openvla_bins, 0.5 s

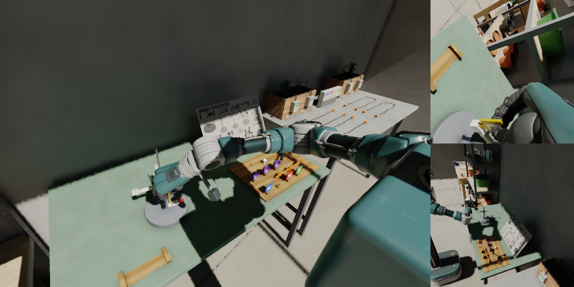R -151 157 640, -24 49 84, -89 24 -39, 0, tips 16 39 124, 25 53 125, 7 53 125, -10 43 56, -22 42 51. Base. Camera 683, 2 -83 -56

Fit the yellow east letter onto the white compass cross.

129 133 133 128 124 126 0 128 128 128 128 128 128 128 128 128 128 128 128 128 128 128 128 128 128
